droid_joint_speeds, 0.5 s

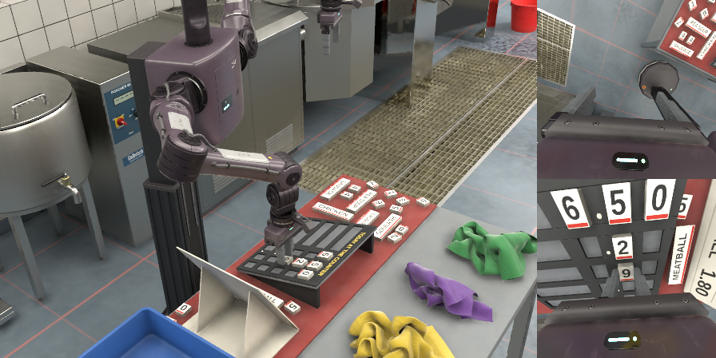R joints 98 61 -124 117 -64 -7 -19, 380 -268 71, -1 1 -100, -31 -95 0, 25. L joints 20 141 -15 115 -77 48 105, 311 459 403, 0 0 -100, 0 -100 0, 110. Torso joints 788. Base. Camera 852 -1497 1145, -32 78 -53, 94 35 -6

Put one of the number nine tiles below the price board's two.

[0.02, 0.01, 0.01, 0.02, -0.02, 0.00, 0.01, 0.64, 0.00, 0.00, 0.00, 0.00, 0.00, 0.00, 0.00, 0.00, 0.000, 0.000, 0.000, 0.000]
